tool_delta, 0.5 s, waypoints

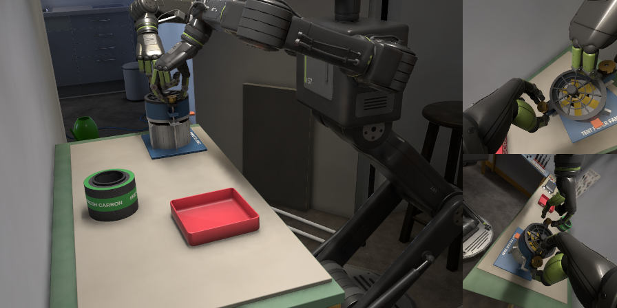R -217 317 1331, 1 100 1, 25 1 -97, 31, tips 15 24 125, 23 70 126, 6 69 125, -9 40 66, -21 39 59. L -163 315 1181, 0 100 1, 95 -1 32, 31, tips 15 -24 124, 24 -70 126, 6 -69 125, -10 -40 65, -21 -38 58. Base. Camera 486, -2 38 93, 100 4 0

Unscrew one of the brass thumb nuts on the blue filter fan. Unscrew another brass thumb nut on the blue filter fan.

R500500500499501611500t500500500m500500500r500500499l500499500 L500499500500500610500t500500501i500500500m500500500r500500502l500499502
